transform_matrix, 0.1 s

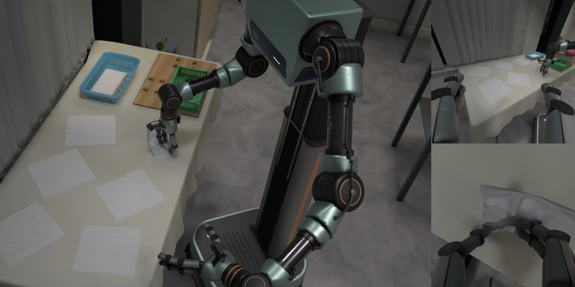R 330 -225 767, 0 0 -100, 16 -99 0, 45, tips 0 -29 145, 12 33 146, -12 33 146. L 490 382 1027, 38 -89 -23, -92 -40 1, 126, tips 0 75 145, 12 -74 147, -12 -74 147. Base. Camera 801 1038 2064, -34 -64 -68, -92 38 11
right matrix: 0.986 0.164 -0.001 0.330 0.164 -0.986 0.000 -0.225 -0.001 0.000 -1.000 0.767; gripper: 0.045; thumb: 0.000 -0.029 0.145; index: 0.012 0.033 0.146; middle: -0.012 0.033 0.146
left matrix: 0.099 -0.918 0.385 0.490 -0.211 -0.397 -0.893 0.382 0.972 0.007 -0.233 1.027; gripper: 0.126; thumb: 0.000 0.075 0.145; index: 0.012 -0.074 0.147; middle: -0.012 -0.074 0.147
base: 0.000 0.000 0.000

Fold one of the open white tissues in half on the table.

right matrix: 0.986 0.164 -0.001 0.330 0.164 -0.986 0.001 -0.223 -0.001 -0.001 -1.000 0.766; gripper: 0.070; thumb: 0.000 -0.040 0.145; index: 0.012 0.049 0.145; middle: -0.012 0.049 0.145
